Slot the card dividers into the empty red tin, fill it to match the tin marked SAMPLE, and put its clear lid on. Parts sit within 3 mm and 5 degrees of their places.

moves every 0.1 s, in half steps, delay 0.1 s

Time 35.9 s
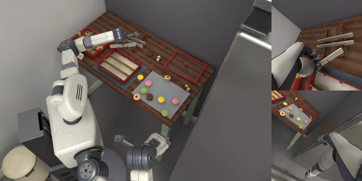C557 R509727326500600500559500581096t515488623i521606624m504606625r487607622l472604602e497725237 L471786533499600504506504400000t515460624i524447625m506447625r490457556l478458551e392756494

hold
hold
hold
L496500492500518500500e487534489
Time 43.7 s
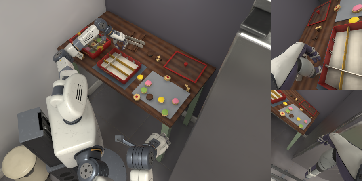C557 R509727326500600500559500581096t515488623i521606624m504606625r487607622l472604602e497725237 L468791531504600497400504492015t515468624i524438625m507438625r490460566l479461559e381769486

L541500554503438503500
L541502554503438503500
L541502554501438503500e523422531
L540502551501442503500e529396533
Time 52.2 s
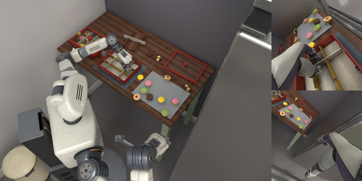C557 R509727326500600500559500581096t515488623i521606624m504606625r487607622l472604602e497725237 L476802491505600498423505563014t515468624i524439625m507439625r490459558l478459553e383774485

L500492500l501502503
L500480500r500500504l501501503
L501464509500494500500r500500502
L504452520500484500500r500500502
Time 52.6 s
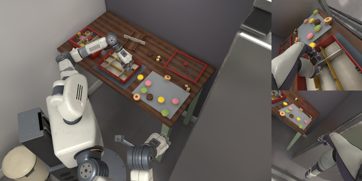C557 R509727326500600500559500581096t515488623i521606624m504606625r487607622l472604602e497725237 L476800491505600498423505563016t515469624i524438625m506438625r490460564l479461558e383773485

L509458543499470502500l500500501
L513472568499452502500e501478511
L517486583499442502500
L517494590499440502500
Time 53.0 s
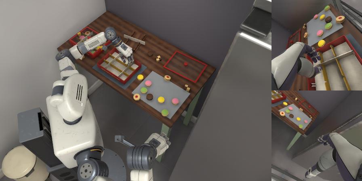C557 R509727326500600500559500581096t515488623i521606624m504606625r487607622l472604602e497725237 L478792498504600498414505550016t515469624i524438625m506438625r490460566l479461559e384769487

L517500588499440502500
L517502588501440503500
L517500588501438503500
L517500588502438501500
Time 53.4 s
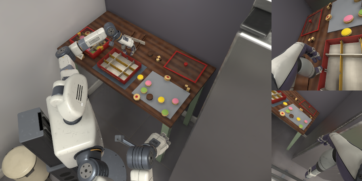C557 R509727326500600500559500581096t515488623i521606624m504606625r487607622l472604602e497725238 L482791518503600499400503503016t515469624i524438625m506438625r490460566l479461559e385765489

L517502588500440500500
L520502587499440502500e522426524
L516500579501444503500e526424523
L511500569501454503500e531468514
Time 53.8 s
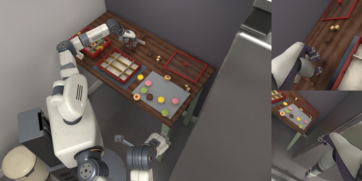C557 R509727326500600500559500581096t515488623i521606624m504606625r487607622l472604602e497725237 L486791537502600499408502461016t515469624i524438625m506437625r490460566l479461559e389755493

L508502558502462501500e537532504
L512502559502460501500e552558500
L513506568499452502500
L518512573499448502500
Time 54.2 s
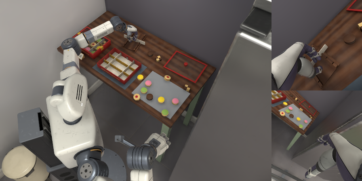C557 R509727326500600500559500581096t515488623i521606624m504606625r487607622l472604602e497725237 L487791548502600500422501437016t515469624i524438625m506437625r490460566l479461559e397756495

L514526559501454503500
L508532539501464503500
L503522518
hold
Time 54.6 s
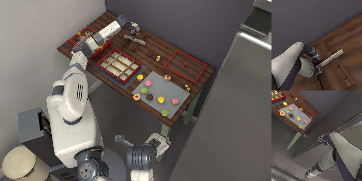C557 R509727326500600500559500581096t515488623i521606624m504606625r487607622l472604602e497725237 L491796562500600499450500413016t515469624i524438625m506437625r490460566l479461559e411763495

hold
hold
L500512500t500496500i500505500m500505500
L500522500
